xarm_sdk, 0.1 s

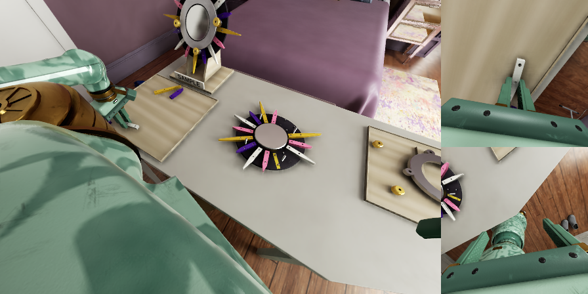R 383 -155 256, 0 0 -100, 0 -100 0, 110. L 194 573 20, -2 1 -100, -87 -50 1, 13. Base. Head 48 57. Camera 192 52 455, 36 40 -84, 74 -67 0
right.set_servo_cartesian([383.3, -155.0, 255.8, 180.0, 0.1, 0.0])
right.set_gripper_position(850)
left.set_servo_cartesian([194.1, 572.8, 19.5, 179.5, 0.9, -60.1])
left.set_gripper_position(102)
base.move(0.0, 0.0, 0.0)
head.move(47.9, 57.1)

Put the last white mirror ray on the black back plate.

right.set_servo_cartesian([383.4, -155.0, 255.8, 180.0, 0.1, 0.0])
left.set_servo_cartesian([195.1, 572.2, 33.1, 179.5, 0.9, -60.1])
left.set_gripper_position(2)
base.move(-0.1, 0.0, 0.0)
